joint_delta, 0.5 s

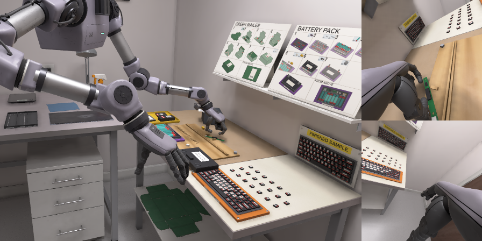R joints -31 73 116 35 -39 43, 419 -479 216, 0 0 -100, 100 0 0, 96, tips 15 -12 123, 26 105 124, 5 106 125, -16 106 122, -40 102 103. L joints 21 10 64 25 -50 -26, 585 330 33, 1 0 -100, -97 26 -1, 21, tips 16 -22 108, 23 -72 109, 5 -44 74, -11 -40 66, -27 -38 60. Torso joints 636. Base. Camera 517 -1169 593, -7 95 -32, 99 10 6

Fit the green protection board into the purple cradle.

R500501500501501500500t500500500 L503498479500522496499t500500500i500501501m500500500r500500500l500500499 B500500500
